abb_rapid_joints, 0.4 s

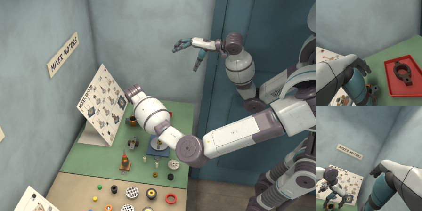R joints 39 5 -23 135 0 -89 24, 628 -8 423, 54 21 -81, 82 9 57, 119, tips 21 -14 152, 30 130 154, 6 130 154. L joints 60 30 -47 71 68 -62 -29, 824 152 87, 0 0 -100, -62 78 0, 76, tips 21 -10 153, 34 -106 155, 9 -106 155. Torso joints 556. Base. Camera 86 1158 1156, 40 -66 -63, -85 -52 1
T_ROB_R: MoveAbsJ [38.8,5.5,-22.9,134.8,0.3,-88.6,23.6], vmax, fine, tool0;
T_ROB_R: g_MoveTo 119.0;
T_ROB_R: Set_thumb [21.3,-13.6,151.9];
T_ROB_R: Set_index [29.9,129.8,153.5];
T_ROB_R: Set_middle [5.8,130.4,154.5];
T_ROB_L: MoveAbsJ [59.8,29.7,-47.0,71.0,68.2,-61.8,-28.7], vmax, fine, tool0;
T_ROB_L: g_MoveTo 75.6;
T_ROB_L: Set_thumb [20.9,-9.9,153.3];
T_ROB_L: Set_index [33.7,-105.6,154.9];
T_ROB_L: Set_middle [8.8,-106.1,154.8];
Set_torso [555.7];
Set_base [0.0,0.0,0.0];

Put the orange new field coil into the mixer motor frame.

T_ROB_R: MoveAbsJ [38.8,5.5,-22.9,134.8,0.4,-88.6,23.6], vmax, fine, tool0;
T_ROB_R: Set_thumb [21.3,-13.5,151.9];
T_ROB_R: Set_index [30.0,129.5,153.6];
T_ROB_R: Set_middle [5.7,130.2,154.5];
T_ROB_L: MoveAbsJ [64.2,25.6,-46.1,56.7,79.0,-67.8,-54.0], vmax, fine, tool0;
T_ROB_L: Set_thumb [21.0,-9.6,153.2];
T_ROB_L: Set_index [33.7,-105.8,154.9];
T_ROB_L: Set_middle [8.8,-106.3,154.9];
Set_base [0.0,0.1,0.0];
